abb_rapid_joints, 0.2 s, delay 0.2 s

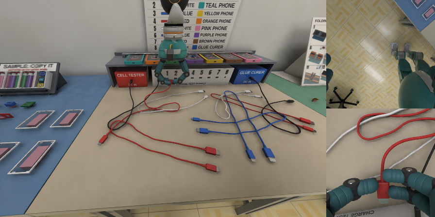R joints 73 81 -83 106 90 -69 3, 410 -356 66, -2 0 -100, 79 61 -1, 7, tips 0 -11 129, 12 10 131, -12 16 130. L joints -3 145 30 86 -36 101 -69, 346 330 490, 0 0 -100, 0 -100 0, 126, tips 0 75 145, 12 -74 147, -12 -74 147. Torso joints 487. Base. Head -46 39. Camera 168 -62 255, 54 -56 -63, -72 -70 0
T_ROB_R: MoveAbsJ [73.2,81.2,-82.7,106.4,90.1,-68.8,3.1], vmax, fine, tool0;
T_ROB_R: g_MoveTo 7.1;
T_ROB_R: Set_thumb [0.0,-11.3,129.2];
T_ROB_R: Set_index [11.5,10.0,130.8];
T_ROB_R: Set_middle [-11.5,16.0,129.9];
T_ROB_L: MoveAbsJ [-3.3,145.1,29.6,85.8,-35.8,100.7,-69.3], vmax, fine, tool0;
T_ROB_L: g_MoveTo 126.1;
T_ROB_L: Set_thumb [0.0,75.1,145.4];
T_ROB_L: Set_index [11.5,-74.1,146.5];
T_ROB_L: Set_middle [-11.5,-74.1,146.5];
Set_torso [486.7];
Set_base [0.0,0.0,0.0];
Set_head [-45.9,39.1];

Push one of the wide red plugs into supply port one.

T_ROB_R: MoveAbsJ [71.6,77.0,-82.3,93.9,91.9,-68.3,-16.1], vmax, fine, tool0;
T_ROB_R: g_MoveTo 0.0;
T_ROB_R: Set_thumb [0.0,3.4,118.8];
T_ROB_R: Set_index [11.5,-3.7,122.4];
T_ROB_R: Set_middle [-11.5,2.6,123.3];
Set_base [0.1,0.0,0.0];
Set_head [-45.7,39.1];
